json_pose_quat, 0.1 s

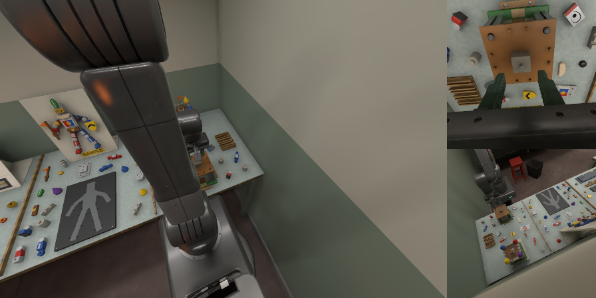R 334 -84 186, 17 0 -99, 1 100 0, 46. Base. Camera -100 -30 743, 58 -25 -77, -39 -92 0
{"arm": {"position": [0.334, -0.084, 0.186], "rotation": [0.086, 0.004, 0.996, 0.000], "gripper": 0.046}, "base": [0.000, 0.000, 0.000]}

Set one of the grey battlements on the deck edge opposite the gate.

{"arm": {"position": [0.334, -0.084, 0.198], "rotation": [0.085, 0.003, 0.996, -0.001]}}
